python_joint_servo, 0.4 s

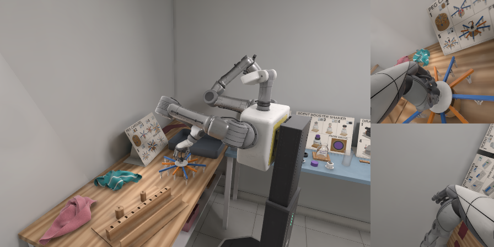R joints 90 10 47 131 -54 -98 65, 439 -542 653, 95 -30 8, -24 -88 -42, 104, tips 9 -10 133, 25 112 135, 7 113 135, -11 113 131. L joints 99 28 -107 104 -110 86 -34, 527 70 114, 1 1 -100, -69 -72 -1, 20, tips 16 -35 133, 26 -70 135, 6 -71 135, -11 -64 132. Torso joints 774. Base. Camera -325 1138 893, 57 -74 -36, -79 -61 0
right.servo_j([1.571, 0.173, 0.827, 2.283, -0.947, -1.705, 1.133])
right.gripper.move(0.104)
right.move_thumb(0.009, -0.010, 0.133)
right.move_index(0.025, 0.112, 0.135)
right.move_middle(0.007, 0.113, 0.135)
right.move_ring(-0.011, 0.113, 0.131)
left.servo_j([1.722, 0.494, -1.873, 1.823, -1.926, 1.497, -0.586])
left.gripper.move(0.020)
left.move_thumb(0.016, -0.035, 0.133)
left.move_index(0.026, -0.070, 0.135)
left.move_middle(0.006, -0.071, 0.135)
left.move_ring(-0.011, -0.064, 0.132)
torso.move(0.774)
base.move(0.000, 0.000, 0.000)

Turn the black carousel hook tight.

right.servo_j([1.568, 0.171, 0.828, 2.281, -0.946, -1.701, 1.137])
left.servo_j([1.802, 0.661, -2.021, 2.069, -2.378, 1.011, -1.095])
left.gripper.move(0.005)
left.move_thumb(0.019, -0.061, 0.122)
left.move_index(0.023, -0.052, 0.129)
left.move_middle(0.006, -0.060, 0.132)
